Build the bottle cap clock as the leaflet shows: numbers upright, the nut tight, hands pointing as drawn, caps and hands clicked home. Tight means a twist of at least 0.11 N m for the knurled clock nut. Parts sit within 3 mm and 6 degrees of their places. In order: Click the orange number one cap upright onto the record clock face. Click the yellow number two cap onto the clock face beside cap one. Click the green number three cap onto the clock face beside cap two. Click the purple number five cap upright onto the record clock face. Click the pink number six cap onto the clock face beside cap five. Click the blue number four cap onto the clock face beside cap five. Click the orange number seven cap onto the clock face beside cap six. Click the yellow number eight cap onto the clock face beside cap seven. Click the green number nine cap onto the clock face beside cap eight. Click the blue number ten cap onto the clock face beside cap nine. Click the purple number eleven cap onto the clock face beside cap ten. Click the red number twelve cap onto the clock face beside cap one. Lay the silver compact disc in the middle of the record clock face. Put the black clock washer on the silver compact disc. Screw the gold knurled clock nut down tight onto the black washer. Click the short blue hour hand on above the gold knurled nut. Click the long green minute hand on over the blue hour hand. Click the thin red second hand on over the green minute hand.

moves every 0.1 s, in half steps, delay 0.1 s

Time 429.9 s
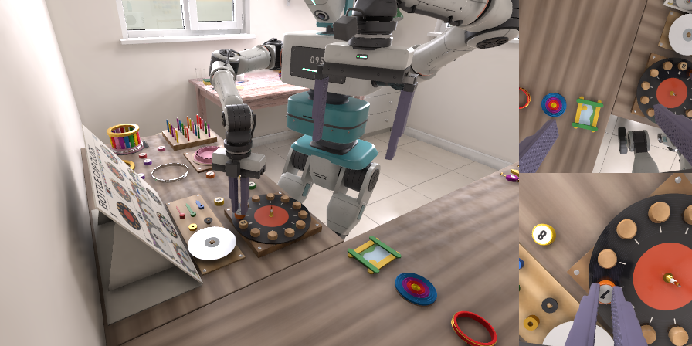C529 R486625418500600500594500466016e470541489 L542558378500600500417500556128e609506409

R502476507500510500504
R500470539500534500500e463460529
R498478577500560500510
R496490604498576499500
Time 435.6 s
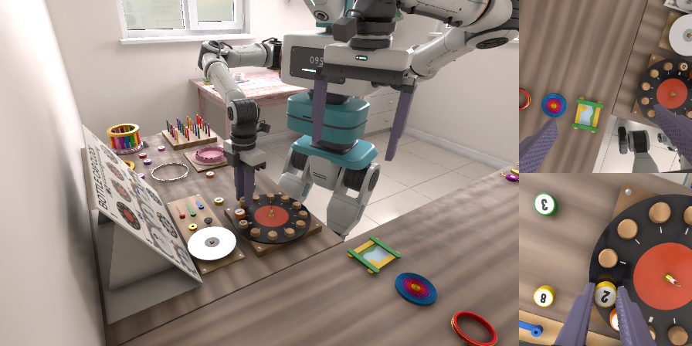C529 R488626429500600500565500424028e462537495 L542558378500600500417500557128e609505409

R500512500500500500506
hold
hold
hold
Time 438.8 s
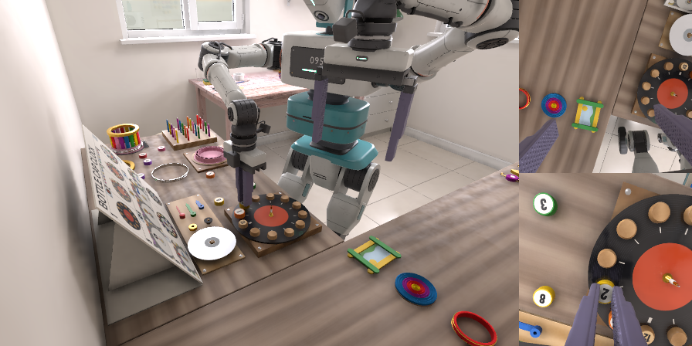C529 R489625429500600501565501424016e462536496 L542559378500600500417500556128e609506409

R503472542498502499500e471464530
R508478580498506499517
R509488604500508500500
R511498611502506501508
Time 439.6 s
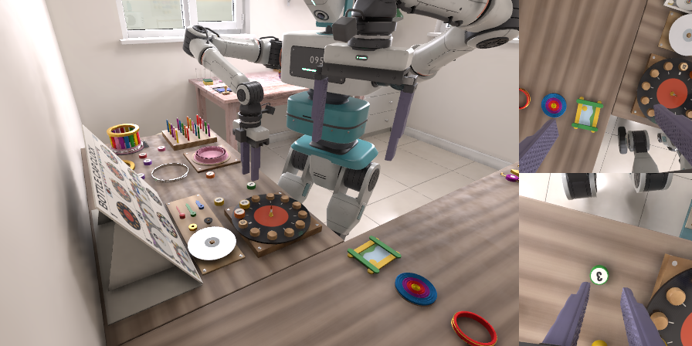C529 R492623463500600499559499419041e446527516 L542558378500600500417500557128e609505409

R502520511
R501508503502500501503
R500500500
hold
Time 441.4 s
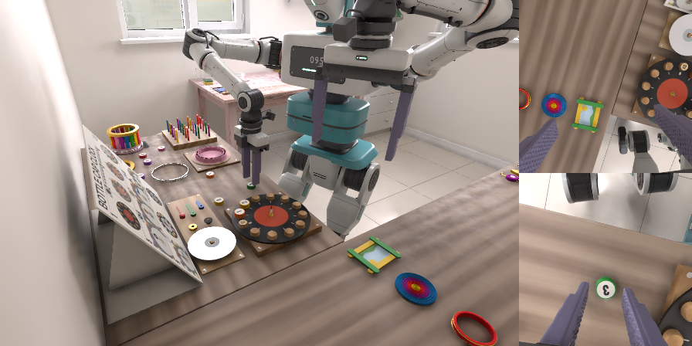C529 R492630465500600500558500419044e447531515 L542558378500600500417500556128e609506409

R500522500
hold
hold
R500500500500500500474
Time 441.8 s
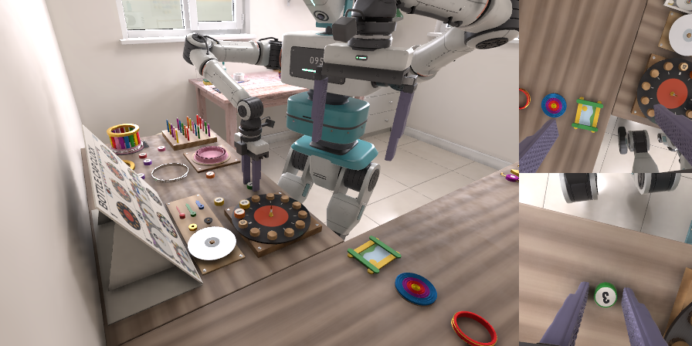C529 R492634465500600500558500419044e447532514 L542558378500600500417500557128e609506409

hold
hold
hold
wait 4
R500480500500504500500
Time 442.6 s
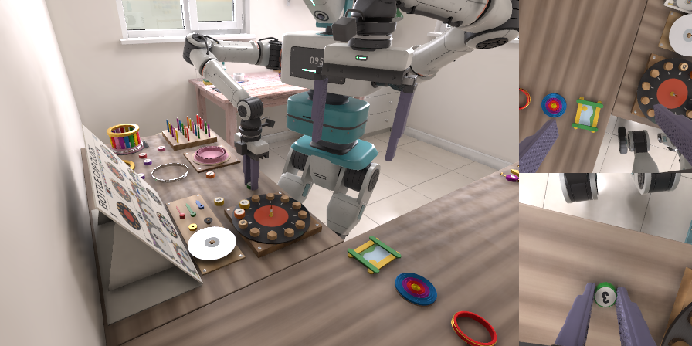C529 R492634465500600500558500419028e447532514 L542558378500600500417500557128e609506409

R501458492500508500500
R507440460500522500500
R510434424500534500500
R516456397500538500500
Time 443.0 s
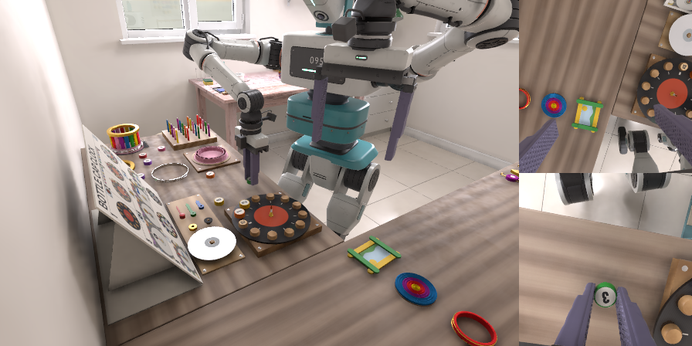C529 R493626461500600500551500414028e448529514 L542558378500600500417500557128e609506409

R518486387500538500500
R517508412500530500500
R509518448497520501500
R502514477
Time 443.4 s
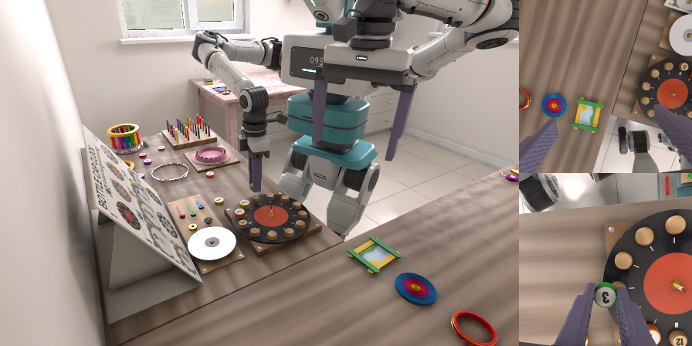C529 R497621439500600501525501403028e460531499 L542558378500600500417500556128e609506409

hold
hold
hold
R501510498
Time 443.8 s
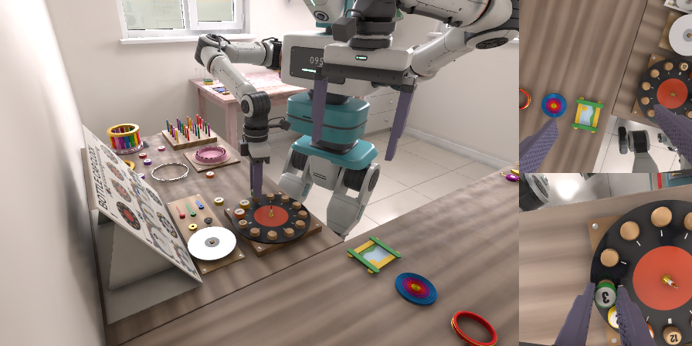C529 R497622437500600500523500403028e460531498 L542558378500600500418500557128e609506409

R501520498500502500500
R500524500
R498520499500500500510
R498512499500500500506
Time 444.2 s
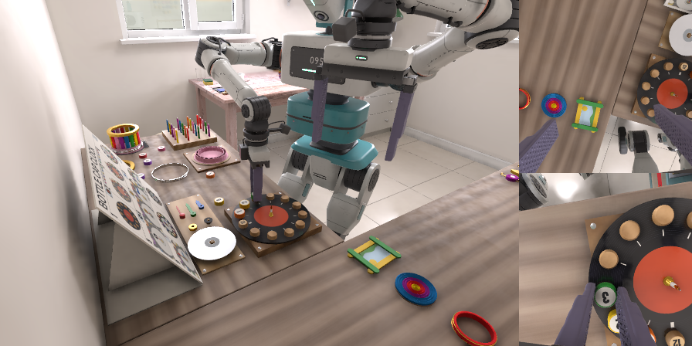C529 R497626437500600500522500402028e460533498 L542558378500600500417500557128e609506409

R500504500
hold
hold
hold
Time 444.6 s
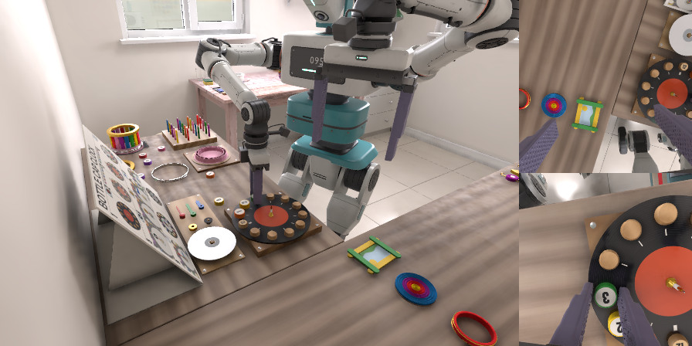C529 R497627437500600500522500402034e460534497 L542558378500600500417500557128e609506409

R500498500
R500488500e502484501
R500476500e502480501
R500480500
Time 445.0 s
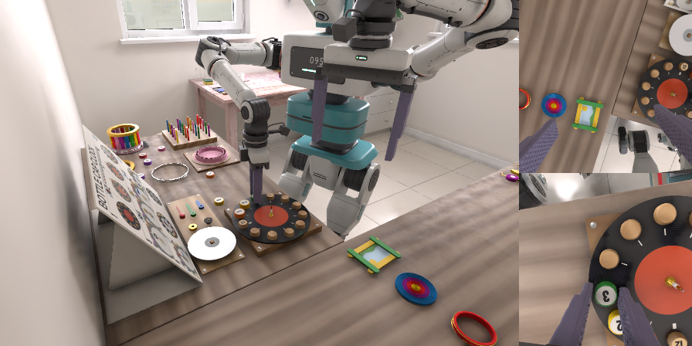C529 R497625437500600500522500402034e460532498 L542558378500600500417500557128e609505409

R500490500
hold
hold
R500500500500500500482
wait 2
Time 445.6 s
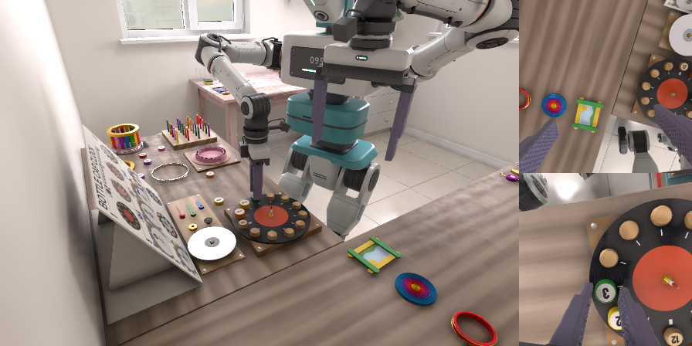C529 R497624437500600500522500402034e460531498 L542558378500600500417500557128e609505409

hold
hold
hold
R500502500
R500506500
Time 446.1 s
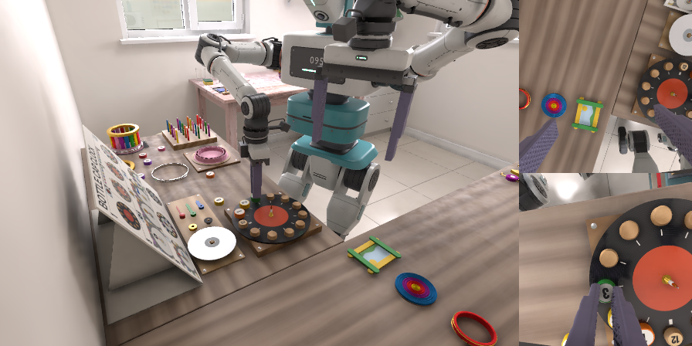C529 R497624437500600500522500402016e460531498 L542558378500600500417500557128e609505409

R500512500
R500518500
R500524500
R500532500
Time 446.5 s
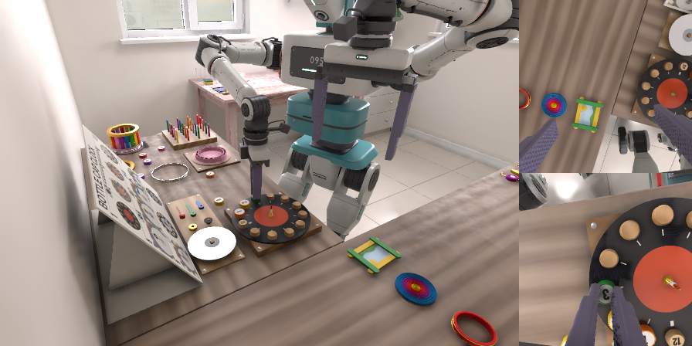C529 R497625437500600500522500402016e460532498 L542558378500600500418500557128e609505409

R500538500
hold
hold
hold
R500522500
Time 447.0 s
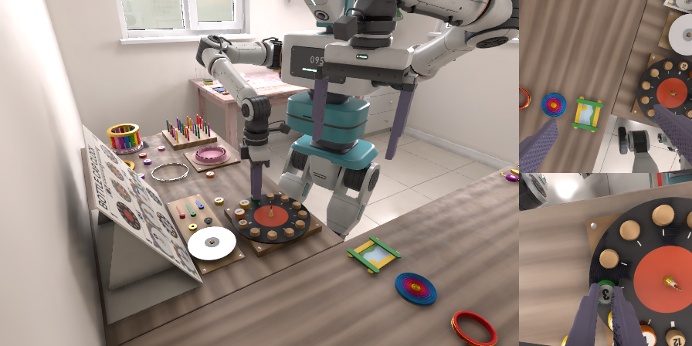C529 R497625437500600500522500402016e461532497 L542558379500600500418500557128e609506409

R498508499
R498490499500504500500
R491476501500514500503
R460472515498544499500
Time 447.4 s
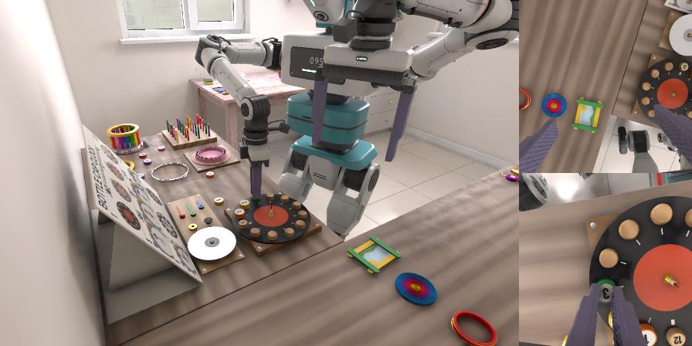C529 R496624437500600500520500402016e460532498 L542558378500600500417500556128e609506409

R426480530498576499506
R404490538500596500500
R396496541501602498509e459478557
R395500543500604500500e462480558
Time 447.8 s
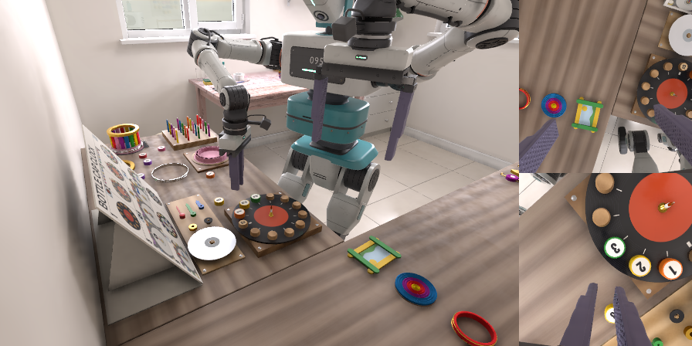C529 R479620443500600500462500408025e452528507 L542558378500600500418500557128e609505409

R396500541500606500503
R394500541500606500500
R392500542502606501503
R394502543502606501500
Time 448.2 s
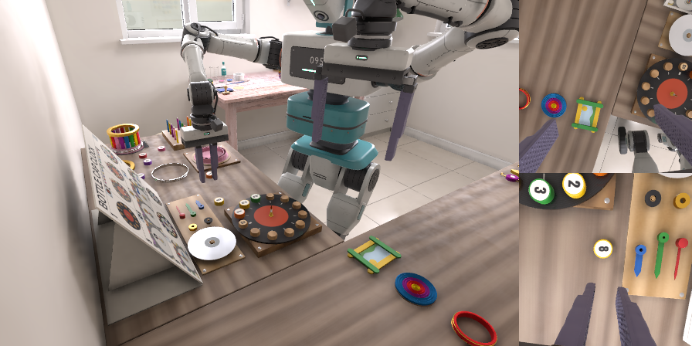C529 R453620454500600500404500473031e443525523 L542558378500600500417500557128e609505409

R394502543500604500503
R394500541500604500500
R394500541502606501503
R394500541502606501500
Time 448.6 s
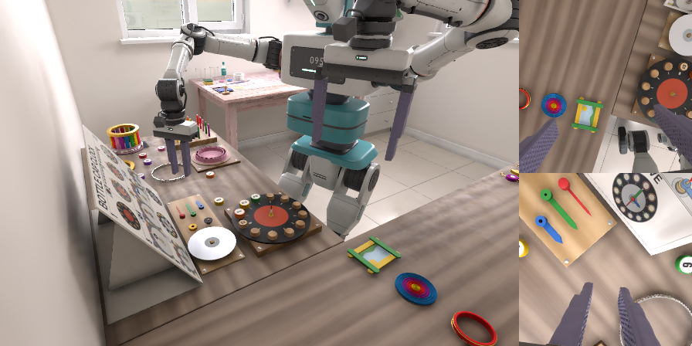C529 R430620463501600500414501551037e439526533 L542558378500600500417500557128e609506409

R394502543502604501503
R394500543499604502500e491518524
R394502541499604502503e491530518
R401510539502598501500e497534503
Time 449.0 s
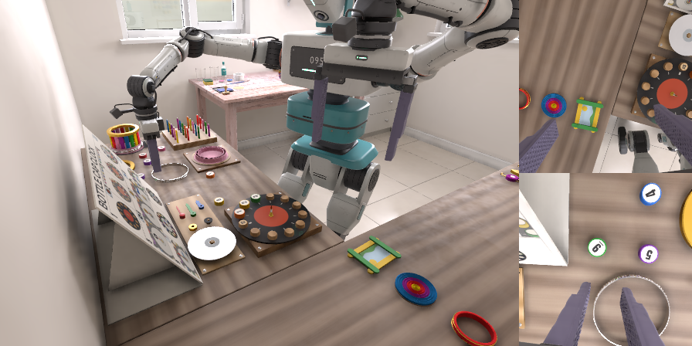C529 R410620471501600499467501594043e438529537 L542558378500600500418500557128e609505409

R414518533502590501500e500532489
R443524521501566503500e502522484
R473526509499540502500
R491518501499518502500
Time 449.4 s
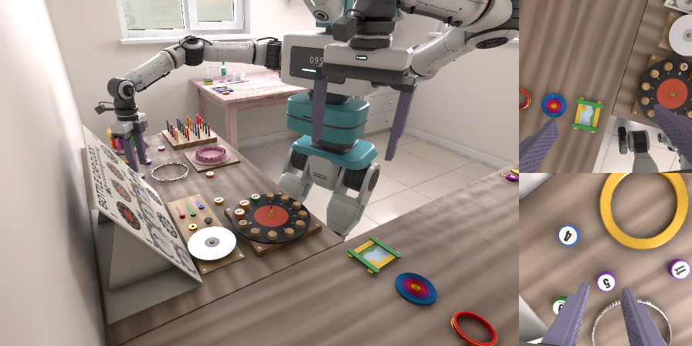C529 R394624477501600500525500597043e437536535 L542558378500600500417500557128e609505409

hold
R500500500
hold
R500502500
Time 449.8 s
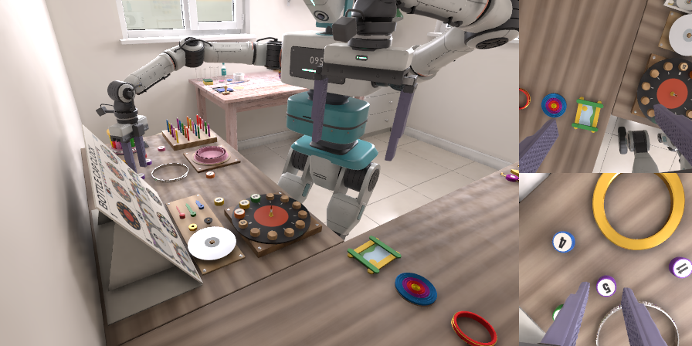C529 R393626477500600500529500596043e437537535 L542558378500600500417500557128e609505409

R499516502
R499530502
R500538500
R501536498
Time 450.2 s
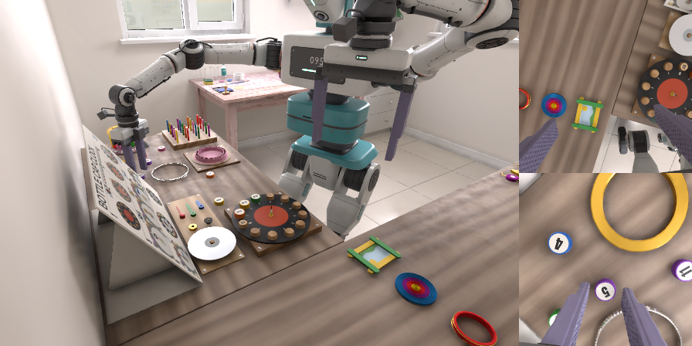C529 R393631478500600500529500596043e437540534 L542558378500600500417500557128e609505409

R500522500
hold
hold
R500500500500500500475
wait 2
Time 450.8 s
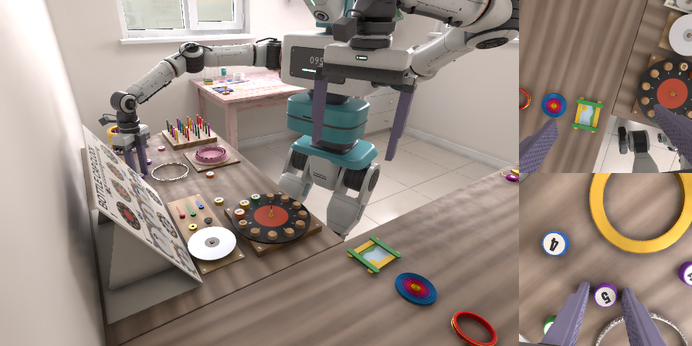C529 R393634478500600500529500596043e437541533 L542558378500600500417500557128e609505409

hold
hold
hold
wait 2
R500484500500496500500
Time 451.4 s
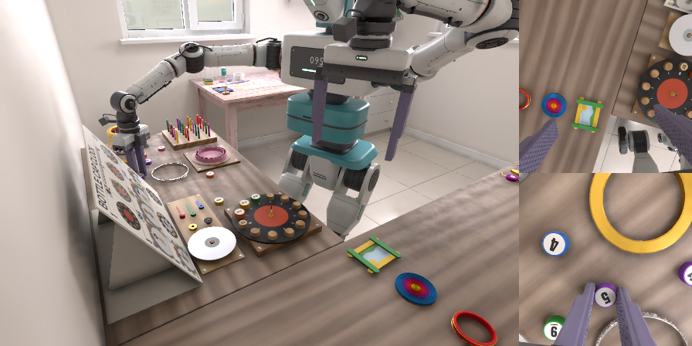C529 R393634478500600500529500596029e437541533 L542558378500600500417500557128e609506409

R505464498500486500500
R530446490500462500500
R558438482503438499500
R587452474502424501500
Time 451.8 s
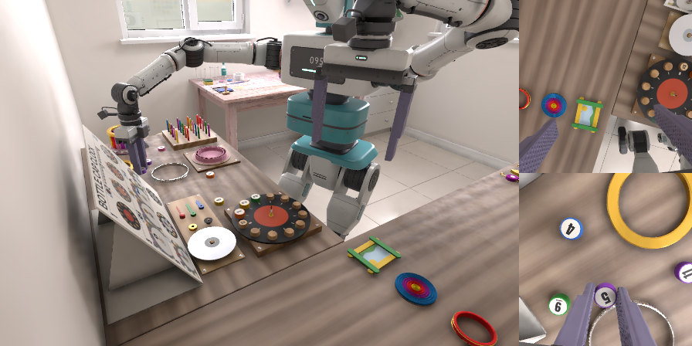C529 R400623475500600500502500600029e437534537 L542558378500600500417500557128e608506409

R607476466500416500500
R617492464501414498500
R620498461501414498500e506484485
R620500461501412498500e508486473
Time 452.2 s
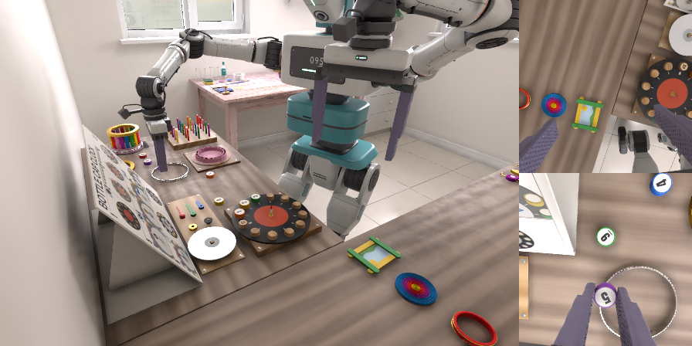C529 R424620468499600500441499581029e437529538 L542558378500600500417500557128e608505409

R619500462501412498500e510490468
R619500462499414497500e513492462
R618500462499414497500
R618500460501414498500
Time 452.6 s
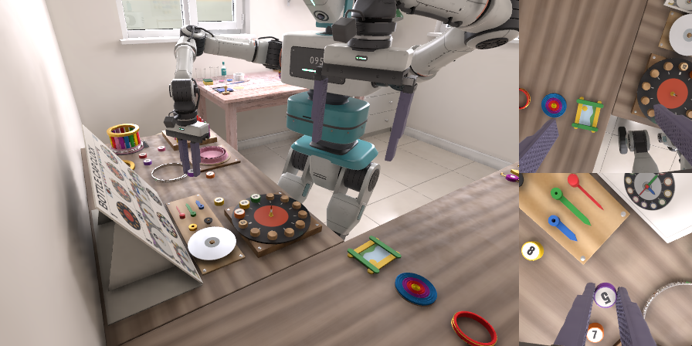C529 R447620460499600500406499535029e439527532 L542558378500600500417500557128e608506409

R619502462501414498500
R619500462501414498500
R618500462500414500500
R618500462498414499500
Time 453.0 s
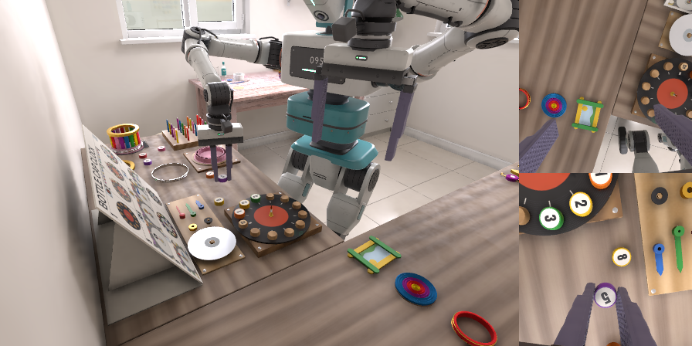C529 R477620451499600501408500462029e447528515 L542558378500600500417500557128e608505409

R618500460499414497500
R620500461501414498500e558506428
R617500464500414500500e563508430
R610500465498418499500e565512437
